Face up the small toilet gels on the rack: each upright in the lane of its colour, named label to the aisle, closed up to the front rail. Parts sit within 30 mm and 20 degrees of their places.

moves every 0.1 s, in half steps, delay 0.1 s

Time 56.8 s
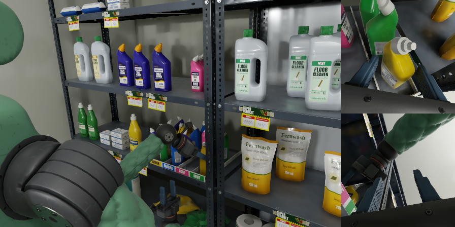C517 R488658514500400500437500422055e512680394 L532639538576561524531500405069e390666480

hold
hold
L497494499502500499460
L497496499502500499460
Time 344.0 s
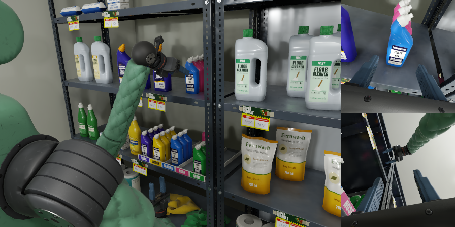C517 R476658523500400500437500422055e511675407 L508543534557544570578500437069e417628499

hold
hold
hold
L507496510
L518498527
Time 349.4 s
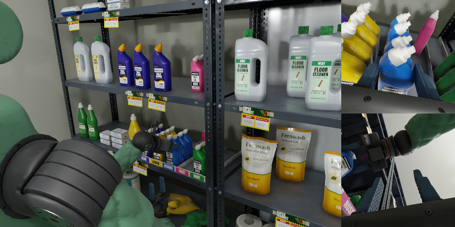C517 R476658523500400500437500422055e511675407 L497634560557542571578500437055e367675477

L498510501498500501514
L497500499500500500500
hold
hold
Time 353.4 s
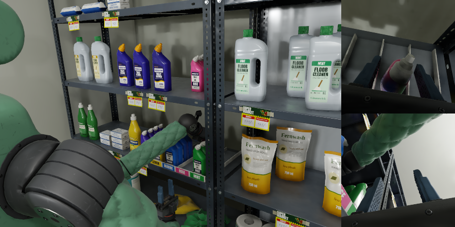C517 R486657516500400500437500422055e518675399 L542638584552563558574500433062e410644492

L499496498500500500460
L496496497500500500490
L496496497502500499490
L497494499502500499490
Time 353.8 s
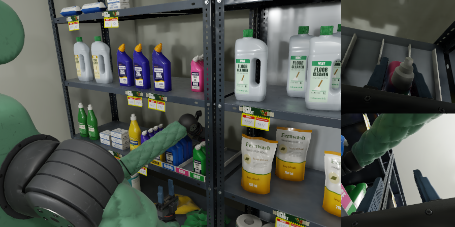C517 R486658516500400500437500422055e518675399 L542638584552563558574500433036e410644492

L497492499500500500490
hold
hold
hold
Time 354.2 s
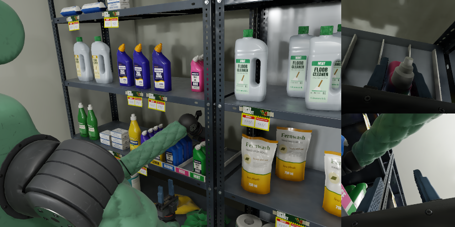C517 R486657516500400500437500422055e518675399 L542638584552563558574500433036e410644492

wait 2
R497498499500480500500e509490518 L487488488
R497498499500454500500 L474482475
R499496498502428499500 L459478458
R499496498500408500500 L448472446
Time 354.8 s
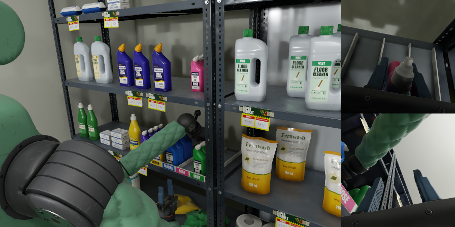C517 R486658516500400500450500413055e521673401 L540637582552563558574500433036e408646491

R497494499499400498500e529464535 L442474433
R497496499501398497500 L435476425
R498496501502398499500 L432480415
R497498499500400500500 L432482414
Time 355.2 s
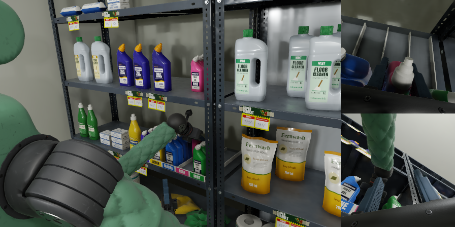C517 R486657516500400500519500402055e528666405 L528632569552563558574500433036e399656487

R497496499500416500500e502490517 L429484413e453544474
R499496498500442500500e485510501 L431486412e455540473
R496498497500470500500 L431490412e456540471
R496498497500490500500 L432492411e459540467
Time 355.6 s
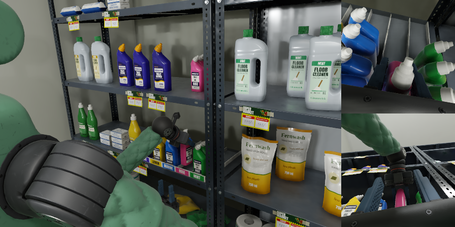C517 R486657516500400500571500430055e530664407 L513630550552563558574500433036e388666481

L432498415e458538465
L434500419e458534465
L440500425e460530469
L446500433e465526471
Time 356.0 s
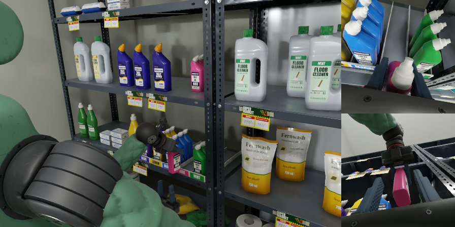C517 R486658516500400500574500433055e529664407 L499629532552563558574500433036e378675473

L458500447e473520478
L470500463e481512485
L483498480e492506493
hold
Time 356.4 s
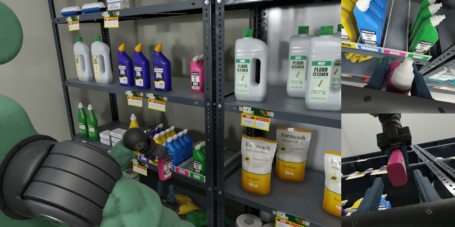C517 R486658516500400500574500433055e529664407 L491630522552563558574500433036e372680467

hold
hold
R496460502500502500500e487516487
R495422503500504500500e496512479
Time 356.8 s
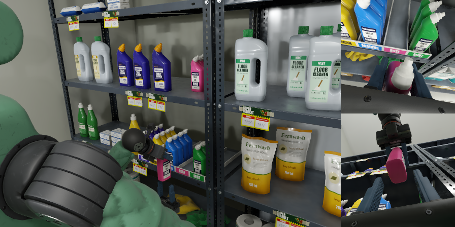C517 R486658516500400500574500433055e529664407 L490630520552563558574500433036e372680467

R496414500500506500500
R497428499
R497458499499502498500
R497484499
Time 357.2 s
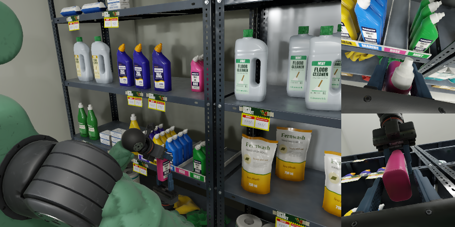C517 R486644516500400500572500431055e531664403 L490630520552563558574500433036e371680467

hold
R497498499500500500460
R497496499502500499460
R497496499502500499460
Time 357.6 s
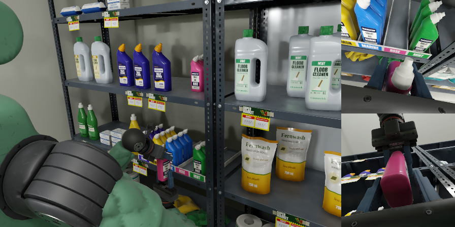C517 R486641516500400500572500430050e532664403 L490630520552563558574500433036e372680467

R497496499500500500490
R496498500498500501490 L499498498500500500540
R496498500499500498490 L499498498500500500540
R496496500 L498496496499500498540
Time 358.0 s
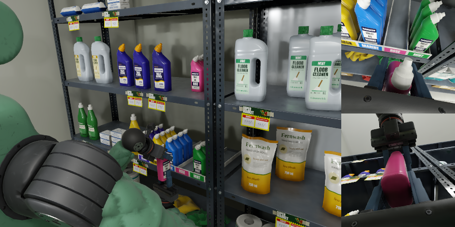C517 R486641516500400500572501430035e532664403 L490630520552563558574500433036e372680467

L496496497499500498530
L497498499
hold
R497496499500504500500 L497496499
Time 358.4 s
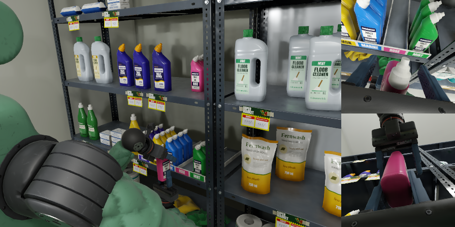C517 R486641516499400500572500430036e532664403 L490630520552563557574500433077e372680467

R499496498500522500500 L491494496497500504500
R499496498500542500500 L487492493492500506500
R497494499500568500500 L490492494494500505500
R495494498500588500500e461532489
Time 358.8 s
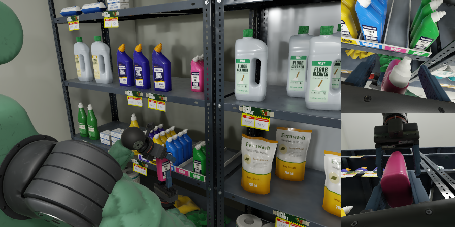C517 R486641516500400500560500420036e530666402 L489629520551566556574500433078e373680467

R496496497500596500500 L497498499
R499496498500598500500
R497498499500600500500
R497498499500596500500e448532490
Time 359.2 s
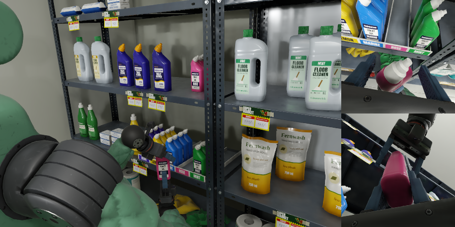C517 R486640516499400500505500400036e522673397 L489629520550567555574500433078e373679468

R497496499501578502500
R499494498500558500500
R497496499500530500500
hold
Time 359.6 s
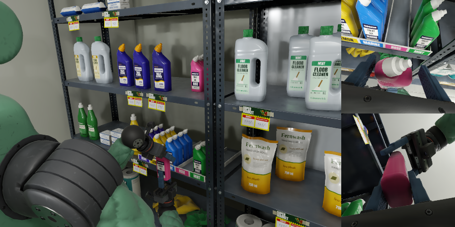C517 R486641516500400500441500419036e513679394 L489629520550567555574500433078e373679468

hold
R497494499500500500500 L497496499500500500460
L497496499500500500460
L496496497500500500460
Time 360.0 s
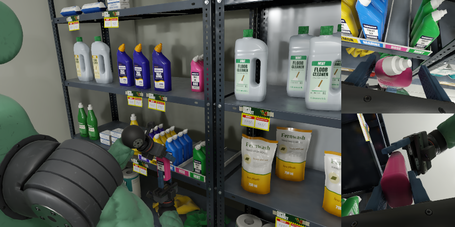C517 R486641516500400500437500422036e512680394 L489629520550567555574500433078e373679468

L496498497500500500460
L498498496500500500460
L497498499500500500490
R497494499499500498519 L497496499500500500490
L497496499499500498490
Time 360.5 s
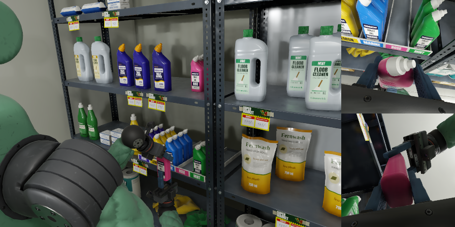C517 R486641516500400500437500422036e512680394 L489629520550567555574500433056e373679468

R497496499
hold
R497502499500500500500
R497528499
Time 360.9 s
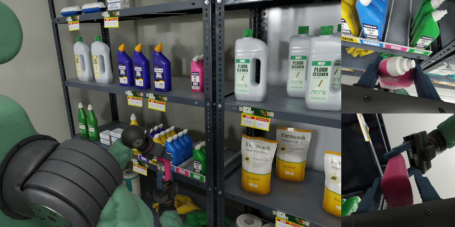C517 R486641516500400500437500422055e512680394 L489629520550567555574499433055e373679468

R497558499
R497576499
R497574499
R497544499
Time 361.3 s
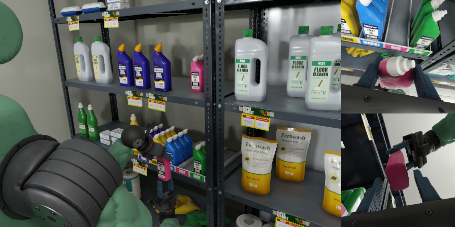C517 R486651516500400500437500422055e509681395 L489629520550567555574499433055e373679468

R497514499 L498496496
hold
R499496498
L498496501
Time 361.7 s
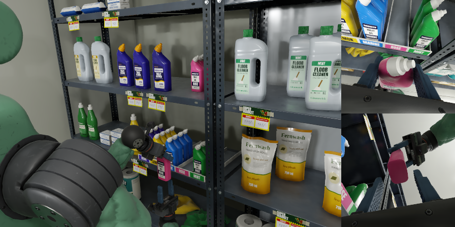C517 R486658516500400500437500422055e507682396 L489629519550567555574499433055e373679468

L506494512
L517492525
L532490542503500501500
L543488554
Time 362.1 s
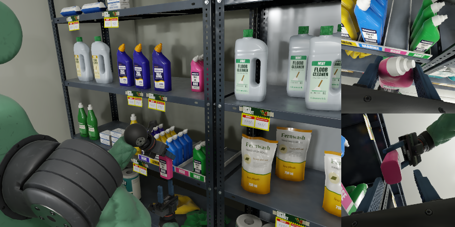C517 R486658516500400500437500422055e507682396 L492629523550567555574499433055e375678469

L552490568
L559492576
L561496581e542460539
L565500584501500497500e542456539
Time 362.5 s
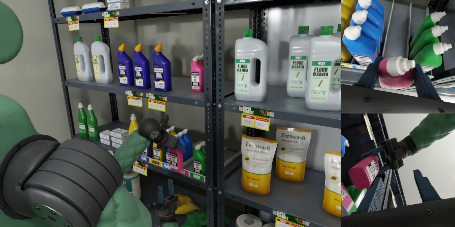C517 R486658516500400500437500422055e507682396 L504628538550567556574500433055e383672475

L560510579e540460534
L557516572
L551522566500500500500
L541522555
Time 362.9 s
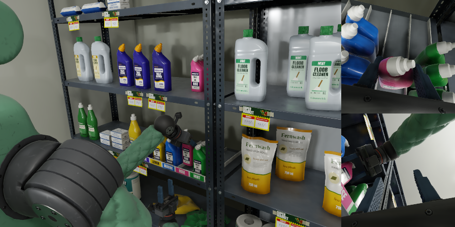C517 R486658516500400500437500422055e507682396 L516631553550566556574500433055e392664482

L530520541
L521516528
L509510513
L502506504500500500515
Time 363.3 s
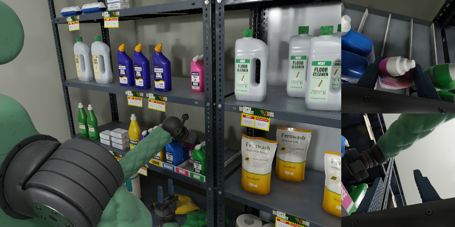C517 R486658516500400500437500422055e507682395 L524637563550567556574500433055e396659485

hold
hold
hold
hold
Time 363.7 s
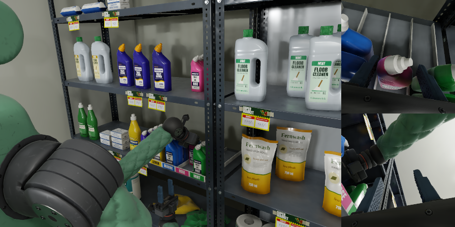C517 R486658516500400500437500422055e507682395 L525637563550567556574500433070e397659484

hold
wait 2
L487484487
L474472475
L462460465
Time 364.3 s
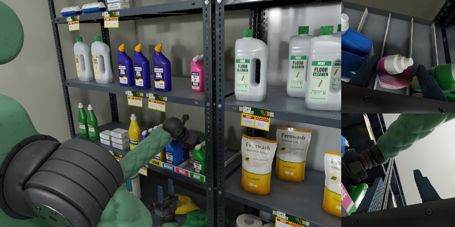C517 R486658516500400500437500422055e507682395 L524637563550567556574500433070e396660484

L455452460501502497500
L451446453503500496500
L451440448504498498500
L457434446504498498500
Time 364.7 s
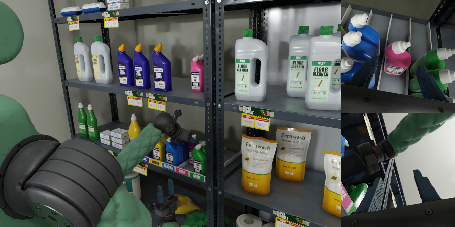C517 R486658516500400500437500422055e507682395 L516629556551566556574500433070e392663483

L459426445503498496500
L460418444503496496500e505492509
L464412447504496498500
L472408454504498498500
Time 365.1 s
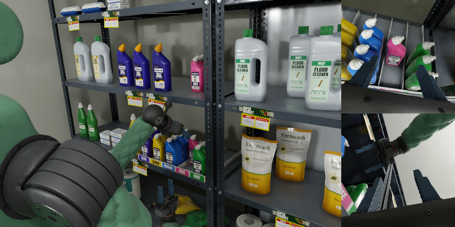C517 R486658516500400500437500422055e507682396 L507612543551563558575500434070e391664483

L479404459504498498500
L485396465504496498500
L491394473
L498394483503498496500
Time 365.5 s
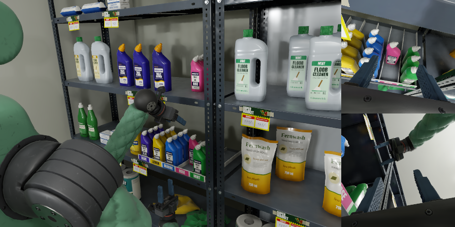C517 R486658516500400500437500422055e507682396 L502593534551560561577500436070e397657487

L504392494503498496500
L512396505504498498500
L519396515504498498500
L527402522503498496500
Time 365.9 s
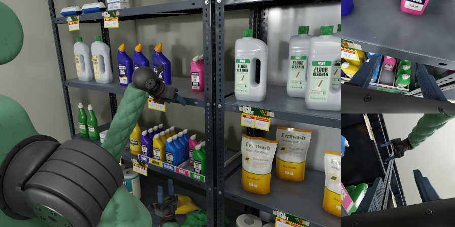C517 R486658516500400500437500422055e507682396 L503573532551559563578500437070e409644493

L530410528503500496500e536428531
L529422530503500496500
L525430532505500497500
L522446525
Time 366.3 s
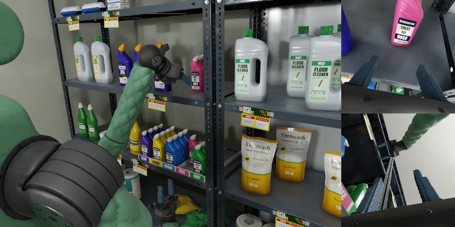C517 R486658516500400500437500422055e507682396 L510552539552557564578500438070e418628499

L515462517
L506478508501500497500
hold
hold
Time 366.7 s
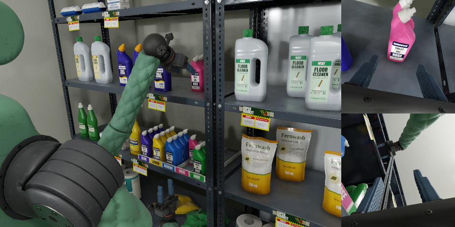C517 R486658516500400500437500422055e507682395 L514544543552555565578500437070e421620501

hold
hold
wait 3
L505498511
L518498527
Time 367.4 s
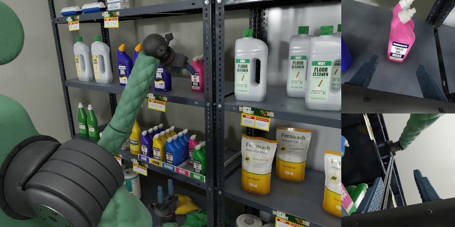C517 R486658516500400500437500422055e507682395 L514544543552555565578500437070e421621501

L530498541
L539500550
L544500556
L544500556
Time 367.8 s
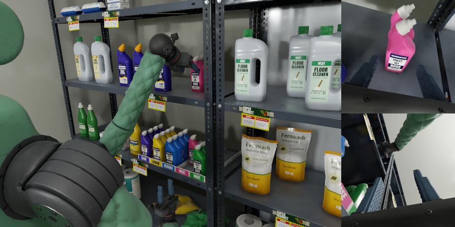C517 R486658516500400500437500422055e507682395 L521545551552555565578500438070e422617502

L534500545
L523500533
L512498519
hold
